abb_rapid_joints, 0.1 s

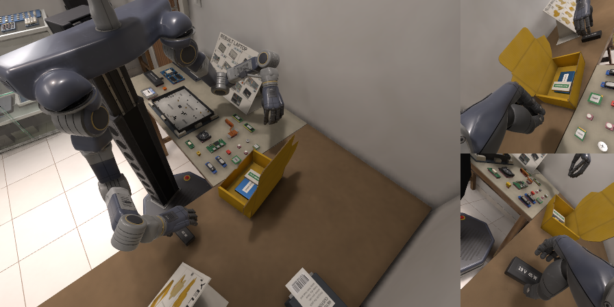R joints 69 13 -44 106 51 -115 -80, 346 -245 67, 0 0 -100, 24 97 0, 62, tips 15 8 125, 21 85 126, 4 85 125, -13 85 122, -28 88 109. L joints 70 40 -52 105 74 -94 -41, 437 256 185, 8 -11 -99, -59 80 -14, 0, tips 14 -40 124, 22 -49 125, 4 -50 125, -12 -51 122, -28 -53 109. Torso joints 603. Base. Camera 648 -389 805, -32 53 -78, 87 50 -2
T_ROB_R: MoveAbsJ [69.1,13.3,-43.8,106.0,51.3,-114.6,-79.7], vmax, fine, tool0;
T_ROB_R: g_MoveTo 61.9;
T_ROB_R: Set_thumb [15.0,8.0,124.6];
T_ROB_R: Set_index [20.9,84.9,125.6];
T_ROB_R: Set_middle [3.6,84.9,125.2];
T_ROB_R: Set_ring [-12.7,85.4,121.7];
T_ROB_R: Set_little [-27.7,87.6,109.2];
T_ROB_L: MoveAbsJ [69.6,40.4,-51.5,105.1,73.7,-94.5,-41.1], vmax, fine, tool0;
T_ROB_L: g_MoveTo 0.0;
T_ROB_L: Set_thumb [13.8,-40.3,123.9];
T_ROB_L: Set_index [22.0,-49.2,125.2];
T_ROB_L: Set_middle [4.0,-49.5,124.9];
T_ROB_L: Set_ring [-12.5,-51.5,122.0];
T_ROB_L: Set_little [-28.0,-52.9,109.4];
Set_torso [602.8];
Set_base [0.0,0.0,0.0];

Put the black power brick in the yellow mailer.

T_ROB_R: MoveAbsJ [69.5,13.1,-44.0,105.8,50.8,-114.5,-80.3], vmax, fine, tool0;
T_ROB_R: Set_thumb [14.8,7.8,124.6];
T_ROB_R: Set_index [20.9,85.1,125.6];
T_ROB_R: Set_middle [3.7,84.3,125.2];
T_ROB_R: Set_ring [-12.7,85.6,121.7];
T_ROB_R: Set_little [-27.4,87.1,109.2];
T_ROB_L: MoveAbsJ [69.5,40.5,-51.4,105.2,73.8,-94.5,-40.9], vmax, fine, tool0;
T_ROB_L: Set_thumb [14.7,-43.5,123.0];
T_ROB_L: Set_index [22.4,-51.3,125.2];
T_ROB_L: Set_middle [4.1,-49.8,124.5];
T_ROB_L: Set_ring [-12.5,-51.4,122.0];
T_ROB_L: Set_little [-28.0,-52.8,109.4];
Set_torso [601.8];
Set_base [0.1,-0.1,0.0];
